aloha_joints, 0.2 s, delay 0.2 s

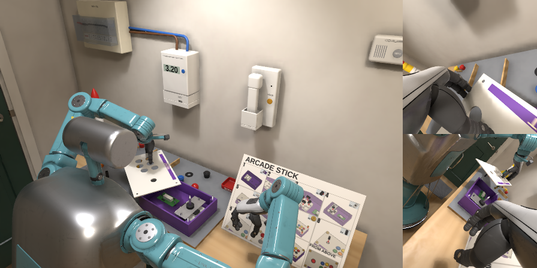R joints 124 93 -85 108 131 -96 -61, 381 -391 144, 0 0 -100, 6 100 0, 38, tips 16 20 124, 24 73 125, 7 73 125. L joints 147 24 -106 115 96 -104 129, 488 143 173, 0 3 -100, -66 -75 -2, 65, tips 16 -7 124, 21 -88 125, 4 -85 126. Torso joints 150. Base. Camera -244 -684 842, 71 53 -46, 59 -81 -1
[2.574, 0.421, -1.852, 2.006, 1.683, -1.810, 2.255, 0.68, 0.016, -0.007, 0.124, 0.021, -0.088, 0.125, 0.004, -0.085, 0.126, 2.172, 1.616, -1.489, 1.884, 2.291, -1.674, -1.066, 0.39, 0.016, 0.020, 0.124, 0.024, 0.073, 0.125, 0.007, 0.073, 0.125, 0.150, 0.000, 0.000, 0.000]

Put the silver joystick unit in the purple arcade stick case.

[2.595, 0.155, -1.935, 1.796, 1.916, -1.807, 2.526, 0.52, 0.018, -0.037, 0.120, 0.020, -0.068, 0.123, 0.004, -0.076, 0.125, 2.172, 1.616, -1.489, 1.884, 2.292, -1.674, -1.066, 0.39, 0.016, 0.021, 0.124, 0.024, 0.072, 0.125, 0.007, 0.073, 0.125, 0.150, 0.000, 0.000, 0.000]
